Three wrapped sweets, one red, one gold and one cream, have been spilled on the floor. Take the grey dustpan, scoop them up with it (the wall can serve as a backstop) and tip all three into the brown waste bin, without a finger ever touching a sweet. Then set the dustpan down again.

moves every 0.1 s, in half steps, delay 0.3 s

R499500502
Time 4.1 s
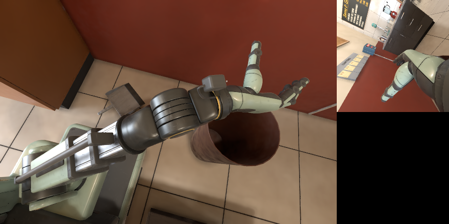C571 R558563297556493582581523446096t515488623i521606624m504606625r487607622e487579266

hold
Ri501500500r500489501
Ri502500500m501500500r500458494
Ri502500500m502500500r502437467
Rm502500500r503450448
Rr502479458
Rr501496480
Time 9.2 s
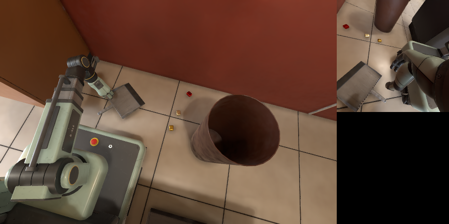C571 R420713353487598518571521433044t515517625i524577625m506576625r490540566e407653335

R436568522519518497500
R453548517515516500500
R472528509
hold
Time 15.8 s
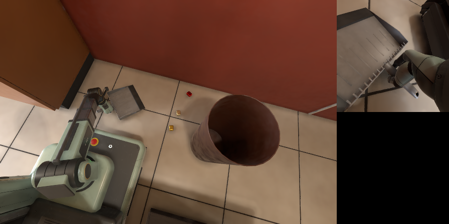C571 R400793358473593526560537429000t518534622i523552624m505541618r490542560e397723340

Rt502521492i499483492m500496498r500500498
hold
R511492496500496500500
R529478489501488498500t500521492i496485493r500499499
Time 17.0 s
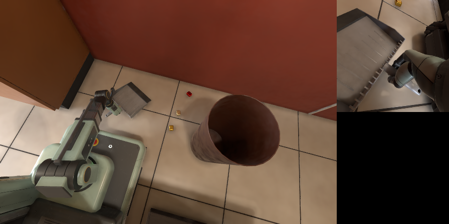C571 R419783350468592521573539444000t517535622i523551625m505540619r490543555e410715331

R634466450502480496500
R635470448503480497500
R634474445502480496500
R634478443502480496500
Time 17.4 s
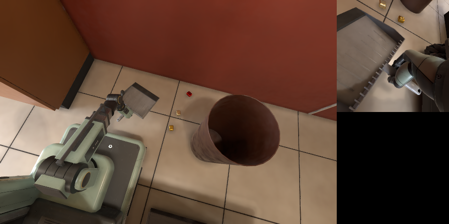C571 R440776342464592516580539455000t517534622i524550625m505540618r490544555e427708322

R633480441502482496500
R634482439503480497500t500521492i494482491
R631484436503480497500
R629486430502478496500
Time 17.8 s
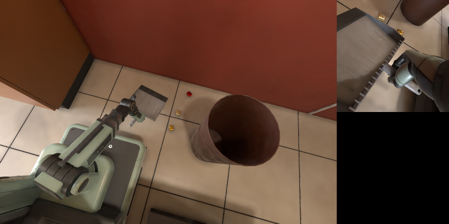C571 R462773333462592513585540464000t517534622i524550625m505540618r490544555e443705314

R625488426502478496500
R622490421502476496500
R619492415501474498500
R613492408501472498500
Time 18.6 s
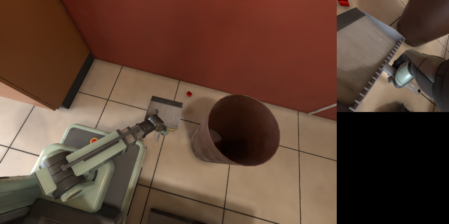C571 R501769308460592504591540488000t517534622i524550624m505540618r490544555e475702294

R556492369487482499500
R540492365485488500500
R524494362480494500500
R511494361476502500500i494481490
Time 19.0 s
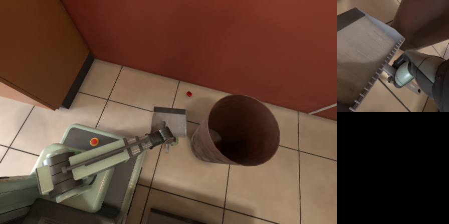C571 R515768289460592495592540500000t517534622i524550624m505540618r490544555e487702280

R502494367474508499500
R495494382474512499500
R493494407478514499500
R494496434482512501500
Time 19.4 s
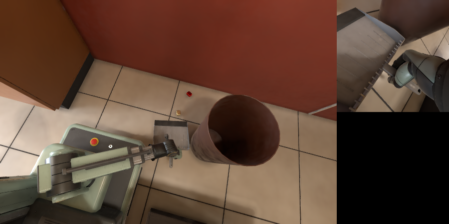C571 R518767266460590484592540498000t517534622i523550624m505540618r490543555e491701267

R495496461
R498498479494504499500
R499498493498502499500
hold
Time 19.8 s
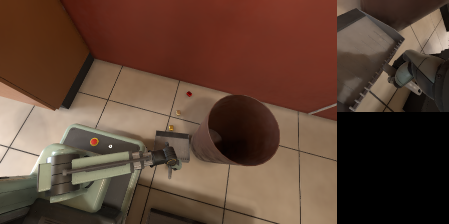C571 R517767251459588476591539487000t517534622i523550624m505540618r490543554e490701259

hold
R506520511499498497500
R511540525496496494500
R513558550492496494500
R513560574493496495500
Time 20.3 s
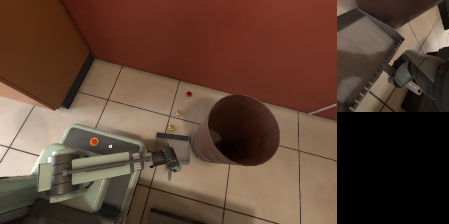C571 R517767249459587474591539485000t517534622i523550624m505540618r490543554e490701259

R511546599
R510530616501502498500t500520494m500497498
R506516625505504498500
R504510631507506499500
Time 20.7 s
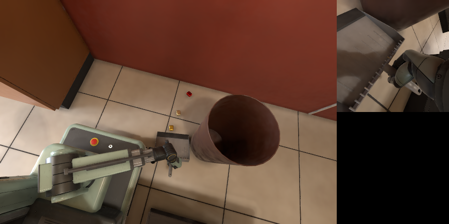C571 R519774255461587470592536485000t516534622i523549624m505540618r490544555e491708265

R504508631507508499500t501520493m500496498
R503508632507510499500
R504508631507510499500
R505508631507510499500
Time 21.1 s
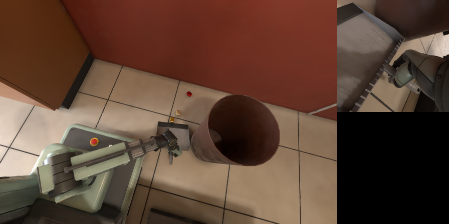C571 R520779275462588471592535484000t516534623i523548623m505539618r490543555e493713281

R508508630506510501500
R510508631506510501500
R512508632507510499500
R514508631507510499500
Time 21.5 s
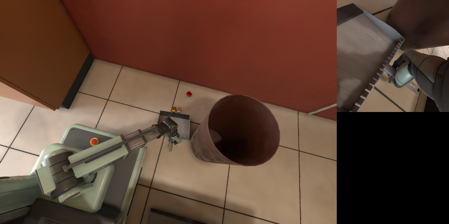C571 R521780296461589476592535481000t516534623i523548623m505539618r490543555e495714298

R519508631507508499500
R523508631507508499500
R527510632507506499500
R532510635507504499500
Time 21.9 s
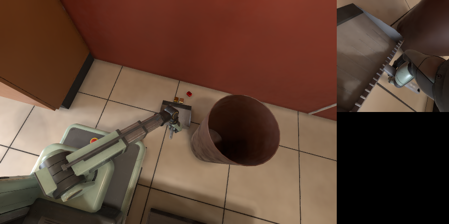C571 R523782317460590480591535477000t516534623i523548623m505539618r490543555e499716316

R539510640507500499500m500496496
R544508642507498499500
R544506644
R540504638
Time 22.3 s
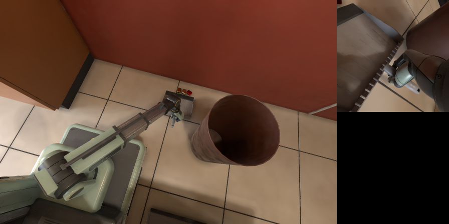C571 R527784339460590484590535474000t516534623i523548623m505539618r490543555e504719334

R528500604
R500498500502500501500t503527489i498493497m500500501
hold
R502498501
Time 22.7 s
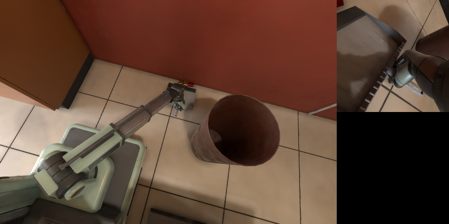C571 R533785359460591485590535475000t515532623i522544622m505538617r489543554e512720353

Rt502524491i499488494
R501498498t501523491i499486493m500499499
hold
Ri496488494
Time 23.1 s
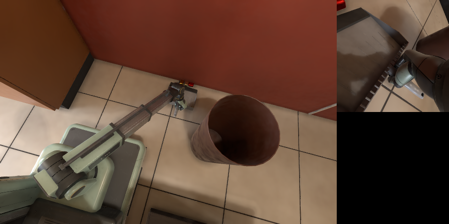C571 R533785360460591486590536475000t517535622i520549624m505539619r490544555e512720353

R501496498501500498500
R497496492
R491498472
R484498447503498499500
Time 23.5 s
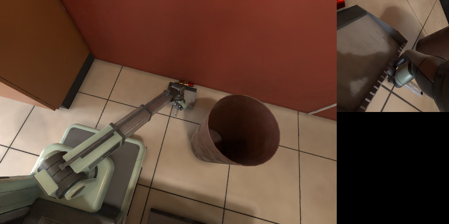C571 R533785359460590485590536475000t518534623i523547623m505538618r490544555e512720353

R478500422t498523491
R475500413
R477500418503498499500
R485500441
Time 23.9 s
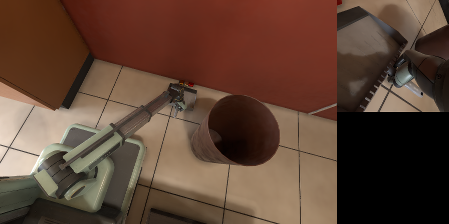C571 R532785356460591485590535475000t518535622i522548624m505539618r490544555e510720350

R499500482503498499500
R516500529
R534500576
R547500612t497523491i497487493
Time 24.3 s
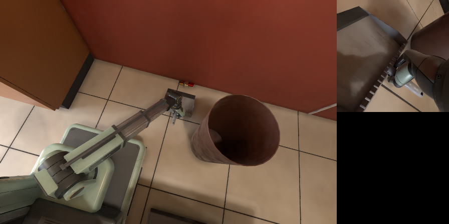C571 R529786343461591485591535477000t518535622i522548624m505539618r490544555e506720337

R556498632
R553498628
R537498589503500499500
Rt503524490i500490496
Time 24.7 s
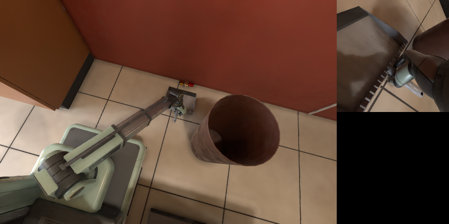C571 R533786351461591485591535477000t518535622i522548623m505539618r489544555e510721345

R503500499497500501500
R504498502
hold
hold
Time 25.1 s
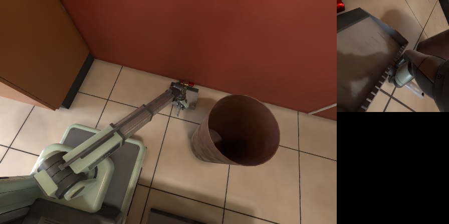C571 R537786360461591485590535476000t516534623i521547623m505539618r490543554e515721354

hold
hold
R499498506
R500498504
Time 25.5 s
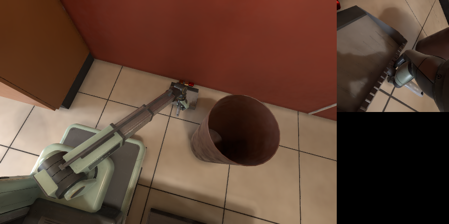C571 R537785360460590485590535473000t519534623i525547624m505538618r490543554e515721354

R499498502
R500498500
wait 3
R499496497503498499500
hold
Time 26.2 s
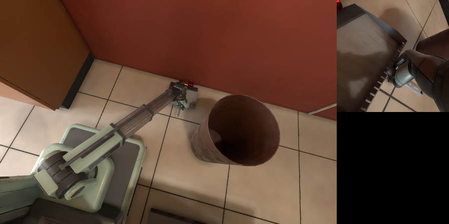C571 R537786360460590484590535475000t519534623i526547624m505538618r490544555e515721354

hold
R500498500
hold
R500498504
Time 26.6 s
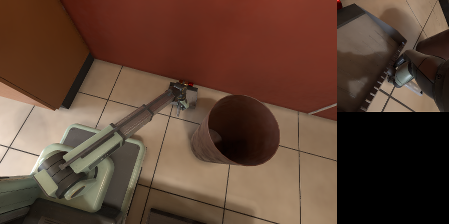C571 R537786360460590484590535476000t519534623i526547624m505538618r490544555e515721354

R502498514
R502498525
R503498534
R504498537
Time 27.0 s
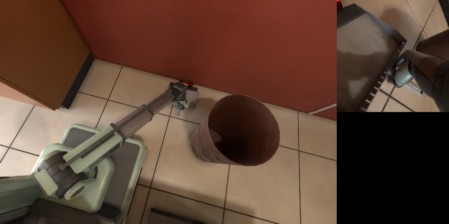C571 R537786360460590484590535476000t519534623i526547624m505538618r490544555e515721354

R504498535
R505498528
R503496519
hold
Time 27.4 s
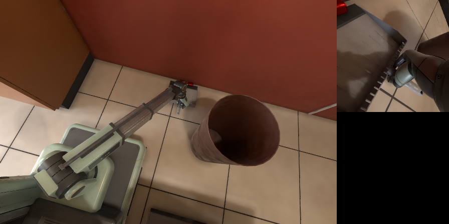C571 R537786364460590484590535476000t519534623i526547624m505538618r490544555e515721358

hold
hold
R503502499510498498500
R501506494518498495500
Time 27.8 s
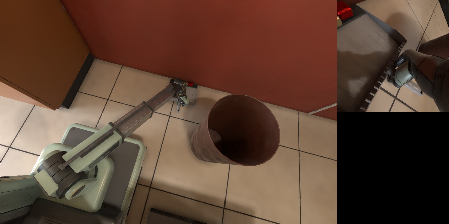C571 R538786367460590484590535475000t519534623i526547624m505538618r490543554e516721361

R501512487529496493500
R501512478537496490500
R501494463544496489500
R501470448547496488500
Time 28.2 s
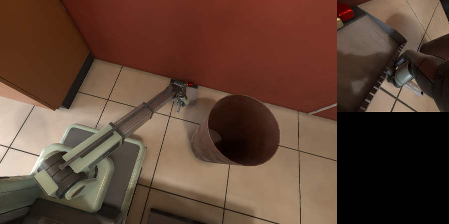C571 R538787367461591488591536477000t519534623i526547624m505538618r490543554e516721360

R504436432549498489500
R506410422549498489500
R510392419549498489500
R510386417548498491500
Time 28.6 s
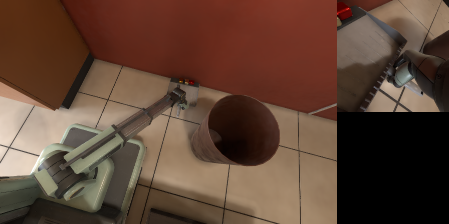C571 R538786362466594507593535487000t519534623i526547624m505538618r490543554e513721345

R511388420548498491500
R510392423548498491500
R508404432543500491500
R508418442536500492500
